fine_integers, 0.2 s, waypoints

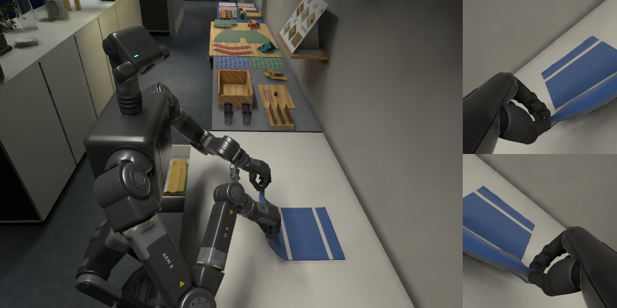R 404 -117 954, 17 0 -99, 99 1 17, 0, tips 17 37 125, 22 52 126, 9 52 127, -13 47 122, -27 49 110. L 403 79 953, 17 0 -99, -99 -1 -17, 0, tips 15 -36 125, 22 -51 126, 7 -50 125, -13 -47 122, -27 -49 109. Base. Camera 233 -725 1731, 5 79 -61, 100 -3 4
40449,-11708,95396,21180,21387,1785,0,1679,3711,12493,2191,5203,12603,853,5179,12696,-1255,4673,12192,-2721,4892,10961,40273,7899,95319,-21434,21212,-1877,0,1500,-3566,12466,2158,-5061,12576,671,-4962,12505,-1265,-4692,12170,-2730,-4896,10898,0,0,0

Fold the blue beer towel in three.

40455,-11647,94812,21183,21391,1779,0,1969,7410,10606,1891,3122,11589,529,3879,12022,-1255,4673,12193,-2721,4892,10961,40188,7922,94842,-21433,21214,-1869,0,1946,-7224,10675,1853,-2853,11537,523,-4011,11980,-1265,-4694,12170,-2730,-4897,10898,0,0,0
